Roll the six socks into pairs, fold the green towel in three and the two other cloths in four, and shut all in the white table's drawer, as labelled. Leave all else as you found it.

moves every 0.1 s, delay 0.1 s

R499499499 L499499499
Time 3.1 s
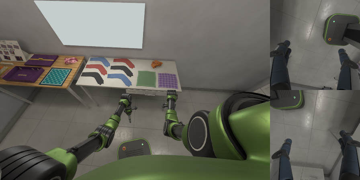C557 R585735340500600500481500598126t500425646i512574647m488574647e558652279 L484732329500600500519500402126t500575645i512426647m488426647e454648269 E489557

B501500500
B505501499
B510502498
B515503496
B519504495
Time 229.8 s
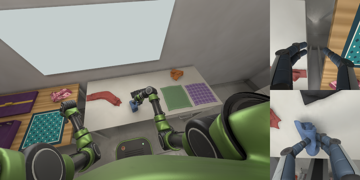C557 R505707347483598499598517510006t500481645i512504647m488505647e550655265 L369703313500600500401500484042t500530645i512471647m488471647e437655245 E489557

R522497494500501494500
R523498494500501495500
R523498494500501496500
R524499494500501497500
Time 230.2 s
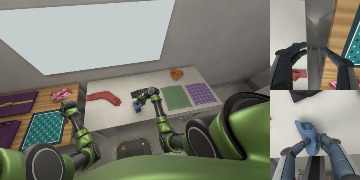C557 R514706344489599499599511509006t500481645i512504647m488506647e551655261 L369703313500600500401500484042t500530645i512471647m488471647e437655245 E489557

R524498495
R524498494500501498500
R523499494500501497500
R523499494
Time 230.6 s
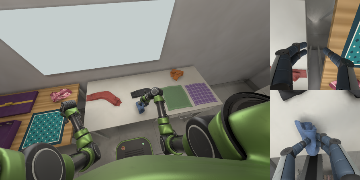C557 R521705343492600499599508508006t500482645i512504647m488506647e552655259 L369703313500600500401500484042t500530645i512471647m488471647e437655245 E489557

R523499494501501496500
R523499492501501495500
R521499491501501492500
R517499490501500488500
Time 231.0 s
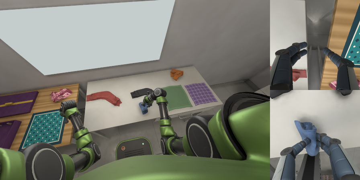C557 R528705341496600500600504507006t500482645i512504647m488506647e552655257 L369703313500600500401500484042t500530645i512471647m488471647e437655245 E489557

R511499491501500483500
R504500493501500480500
R496502494501499478500
R488503496501499478500
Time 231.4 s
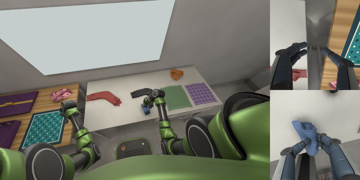C557 R532705339514599501599486507006t500482644i512504647m488506647e552655254 L369703313500600500401500484042t500530645i512471647m488471647e436655246 E489557

R482505496502498478500
R478507497502498479500t500524489
R477509496502497480500
R478511497502497480500
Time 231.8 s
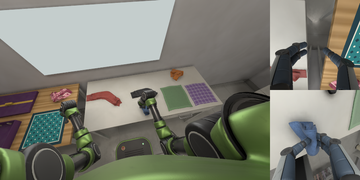C557 R527707338539592503592461508006t500482644i512504648m488506648e552655256 L369703313500600500401500484042t500530645i512471647m488471647e437655246 E489557

R481511496502498482500
R486510497502498486500
R491507497502499492500
R496503499501499496500
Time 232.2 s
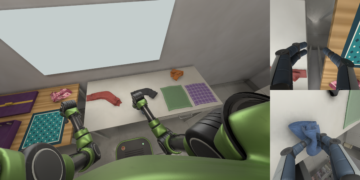C557 R521711337556583506582443510006t500483644i512504648m488506648e549655261 L369703313500600500401500484042t500530645i512471647m488471647e437655245 E489557

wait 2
R501500499
hold
Ri500479488
Rt500518493i500487492m500487492
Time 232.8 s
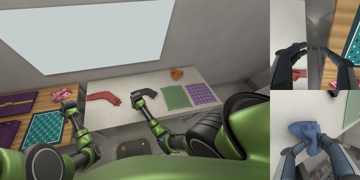C557 R520711337558581507581442510005t500483644i512505648m488506648e549655262 L369703313500600500401500484042t500530645i512471647m488471647e437655245 E489557

Rt500507499i500502497m500501497
Rt500498501i500513499m500511499
Rt500496502i500513499m500511499
Ri500511499m500510499
Rt500497501
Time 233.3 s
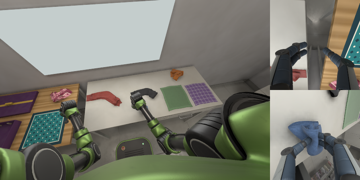C557 R520711337558581507581442510016t500482645i512515647m488516647e549655262 L369703313500600500401500484042t500530645i512471647m488471647e437655246 E489557

Ri500501500m500501500
Rt500500499
Rt500504499i500499500
Rt500508498i500496499m500496499
Rt500510497i500494498m500494498
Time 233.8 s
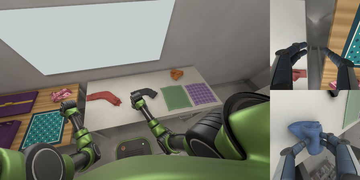C557 R520711337558581507581442510021t500481645i512520646m488520646e549655262 L369703313500600500401500484042t500530645i512471647m488471647e437655246 E489557

hold
Rt500503499i500497499m500497499
Rt500500501i500499500m500499500
R500500499500500502500t500498501i500501501m500501501
R498500499500500505500t500492501i500506501m500506501
R496500499499500509500t500486501i500512501m500511501
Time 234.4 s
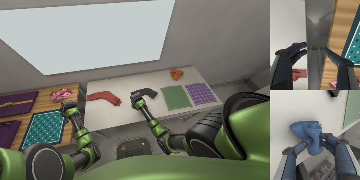C557 R520711337558581507581442510014t500486644i512517646m488517646e549655262 L369703313500600500401500484042t500530645i512471647m488471647e437655245 E489557

R494501499499500513500t500485501i500513501m500512501
R494500499498500515500i500509500m500509500
R494500498498500517500t500494500
R495498498498500516500
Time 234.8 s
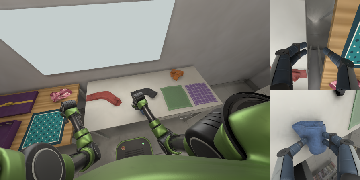C557 R518712337547588506587453510040t500471646i512529647m488528647e550655260 L369703313500600500401500484042t500530645i512471647m488471647e437655246 E489557

R497495498498500515500
R499491499499500512500
R500488500499500510500
R501487500499500509500
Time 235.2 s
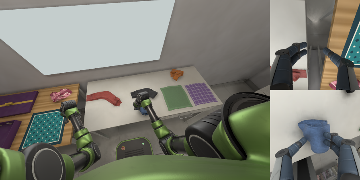C557 R516710336530595504595470511045t500468645i512530646m488531646e552655257 L369703313500600500401500484042t500530645i512471647m488471647e437655246 E489557

R502487500499500509500
R503487499499500509500
R505487499499500508500
R507487500499500509500
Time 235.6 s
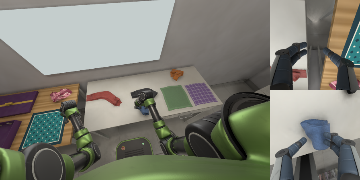C557 R517706336520598503597480512045t500468645i512530646m488531646e552655256 L369703313500600500401500484042t500530645i512471647m488471647e437655246 E489557

R508488500499500510500
R510490501498500511500
R511492501498500513500
R512494501498500515500
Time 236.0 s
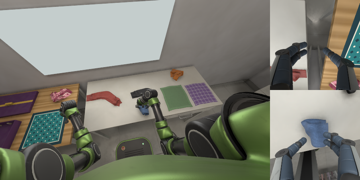C557 R518703337510599501599490512045t500468645i512530646m488531646e552655255 L369703313500600500401500484042t500530645i512471647m488471647e437655246 E489557

R513496501498501517500
R512498500499501515500
R510499500499500512500
R507500499499500508500
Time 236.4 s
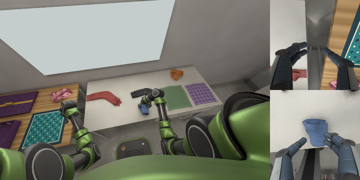C557 R522701337492600499599508511045t500468645i512530646m488531646e552655254 L369703313500600500401500484042t500530645i512471647m488471647e437655246 E489557

hold
hold
hold
hold
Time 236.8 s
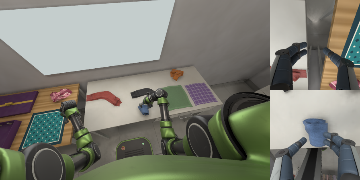C557 R523701337485599498598515511045t500468645i512530646m488531646e552655254 L369703313500600500401500484042t500530645i512471647m488471647e437655246 E489557

R507499504500503499500i500501500
R513499509500507499500
R522498515500512498500
R527499520500515498500
R529498523500517498500
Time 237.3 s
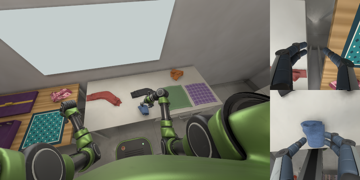C557 R527701340486599499599514505045t500468645i512531646m488531646e552655255 L369703313500600500401500484042t500530645i512471647m488471647e437655246 E489557

R529499525501518498500
R527499526500519497500
R526499528500519497500
R524499529500518497500
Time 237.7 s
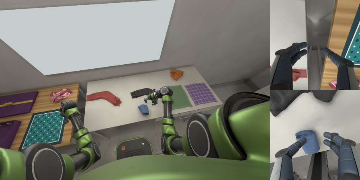C557 R537701349489599502598511482045t500468645i512531646m488531646e552655260 L369703313500600500401500484042t500530645i512471647m488471647e436655246 E489557

R523501530500518497500
R521503531500518497500
R519506532499518497500
R517508533499517497500
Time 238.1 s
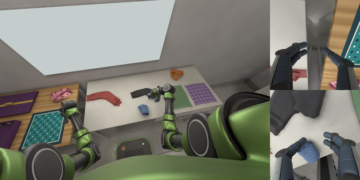C557 R545702359492600503592508462045t500468645i512531646m488531646e553655267 L369703313500600500401500484042t500530645i512471647m488471647e436655245 E489557

R516510534499516497500
R514511534499516497500
R513511533500515497500
R509510528500513498500
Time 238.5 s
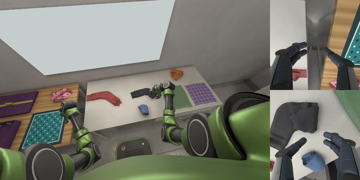C557 R549705369495600502585505447045t500468645i512531646m488531646e554654274 L369703313500600500401500484042t500530645i512471647m488471647e436655245 E489557

R506507520500509498500
R503504511500505499500
hold
hold
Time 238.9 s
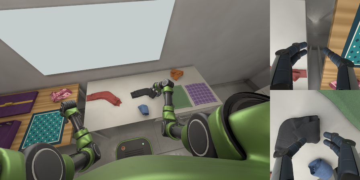C557 R552708378498600502578503437045t500468645i512531646m488531646e555652280 L369703313500600500401500484042t500530645i512471647m488471647e437655245 E489557

hold
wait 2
B501500500
R501499496 B503500500
R502499493 B506500500
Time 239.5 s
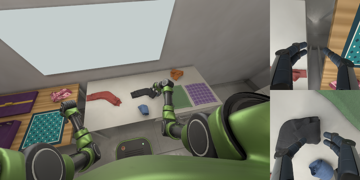C557 R552708378498600502578503437045t500468645i512531646m488531646e555652280 L369703313500600500401500484042t500530645i512471647m488471647e436655245 E489557

R502500489 B509500500
R502500487 B512500500
R503500485 B514500500
R503500483 B515500500
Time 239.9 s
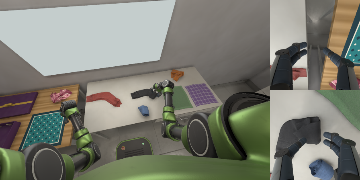C557 R552708375498600502578503437045t500468645i512531646m488531646e555653278 L369703313500600500401500484042t500530645i512471647m488471647e436655246 E489557

R504499481 B515499500
R503499481 B514499500
R504499481 B514500500
R503499484 B512500500
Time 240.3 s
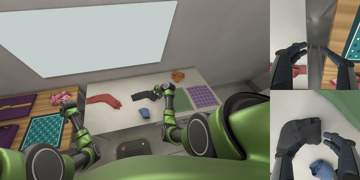C557 R554708369498600502578503437045t500468645i512531646m488531646e555654271 L369703313500600500401500484042t500530645i512471647m488471647e437655245 E489557

R502499486 B510500500
R501499491 B507500500
R502500493
hold
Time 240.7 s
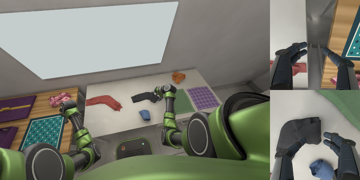C557 R554708365498600502578503437045t500468645i512531646m488531646e554655267 L369703313500600500401500484042t500530645i512471647m488471647e437655245 E489557

hold
hold
hold
hold
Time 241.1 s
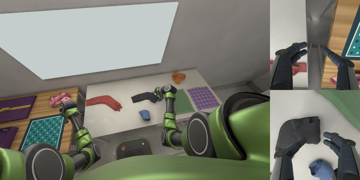C557 R554708364498600502578503437045t500468645i512531646m488531646e554655267 L369703313500600500401500484042t500530645i512471647m488471647e436655246 E489557

R500503500
R500505500t500505499i500497499m500497499
R500509500500500499500t500502500i500498500m500498500
R500511500499499499500t500505499i500496500m500496500
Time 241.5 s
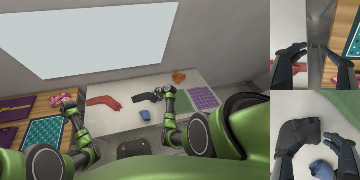C557 R554709364498600502578503437044t500469645i512531646m488530646e554655267 L369703313500600500401500484042t500530645i512471647m488471647e437655245 E489557

R500513500t500499501i500499501m500500501
R499514501499499499500
R499514501i500501500
R499513501t500499500
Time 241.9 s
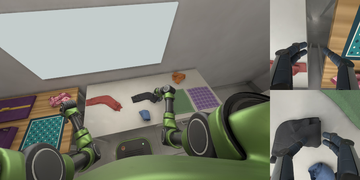C557 R554713365499600501578501438040t500471646i512528647m488528647e554654268 L369703313500600500401500484042t500530645i512471647m488471647e436655245 E489557

R500511500500500499500
R500508500
hold
hold
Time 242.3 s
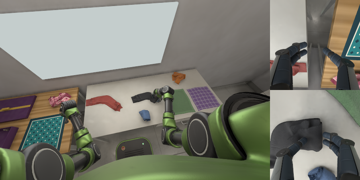C557 R554717365500600500578500438042t500470646i512529646m488529647e554654269 L369703313500600500401500484042t500530645i512471647m488471647e436655245 E489557

hold
Rt500504500i500496500m500495500
Rt500505500m500494500
Rt500505500i500495500
Rt500505500i500496500m500494500
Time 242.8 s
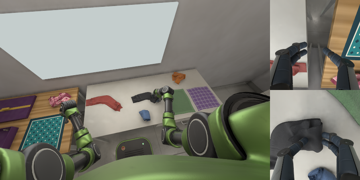C557 R554717365500600500578500438035t500473646i512526646m488525647e554654269 L369703313500600500401500484042t500530645i512471647m488471647e437655245 E489557

Rt500505500i500496500m500494500
Rt500505500i500496500m500494500
Rt500505500i500496500m500494500
Rt500505500i500496500m500494500
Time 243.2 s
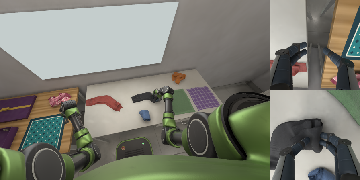C557 R554717365500600500578500438024t500479646i512521646m488518647e554654269 L369703313500600500401500484042t500530645i512471647m488471647e437655245 E489557

Rt500505500i500496500m500494500
Rt500505500i500496501m500494500
Rt500506500i500496501m500494500
Rt500506500i500495500m500494500
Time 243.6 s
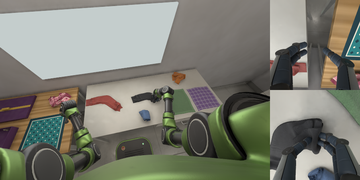C557 R554717365500600500578500438014t500484646i512517647m488512647e554654269 L369703313500600500401500484042t500530645i512471647m488471647e437655245 E489557

Rt500506499i500494499m500493499
Rt500506499i500494499m500493499
Rt500506500i500494500m500493499
Rt500501500i500495500m500492499
Rt500501499i500494499m500495498
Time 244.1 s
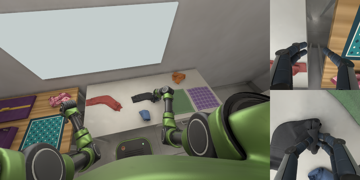C557 R554717365500600500578500438005t500488647i512512648m488508649e554654269 L369703313500600500401500484042t500530645i512471647m488471647e437655245 E489557

Ri500492499m500497498
hold
Ri500493499
Ri500492499
Rt500507497i500494497m500494497
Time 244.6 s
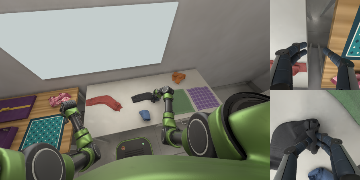C557 R554717365500600500578500438004t500486646i512507648m488507648e554654269 L369703313500600500401500484042t500530645i512471647m488471647e436655245 E489557

Rt500517493i500487494m500486494
Rt500525487i500481489m500479490
Rt500527485i500479488m500478488
hold
Ri500480489
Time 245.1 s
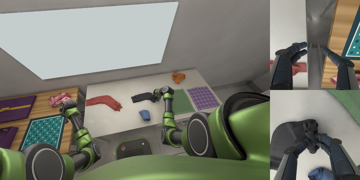C557 R554717365500600500578500438001t500488645i512505647m488506647e554654269 L369703313500600500401500484042t500530645i512471647m488471647e436655245 E489557

Rm500479489
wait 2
R499497500
R499494501
R498490502
R497487502
R496485503
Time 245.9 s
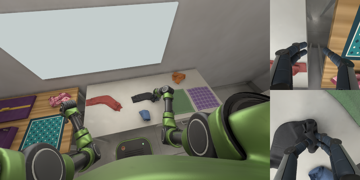C557 R554715366500600500578500438000t500488645i512505647m488506647e554654269 L369703313500600500401500484042t500530645i512471647m488471647e436655245 E489557

R495485503
R495485504
R494486504
R494486504499500499500
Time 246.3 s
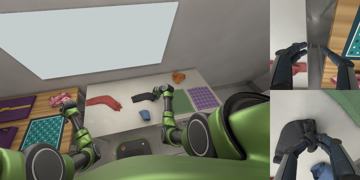C557 R552710367500600500578500438000t500488645i512505647m488506647e554654270 L369703313500600500401500484042t500530645i512471647m488471647e437655245 E489557

R493487505498500498500
R492487506497500497500
R491488506496500495500
R491489507495500494500
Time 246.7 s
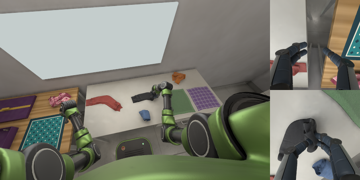C557 R550707369503600498578497438000t500488645i512505647m488506647e554654273 L369703313500600500401500484042t500530645i512471647m488471647e436655245 E489557

R491489507494500493500
R492492505495500494500
R494493504496500495500
R496496501
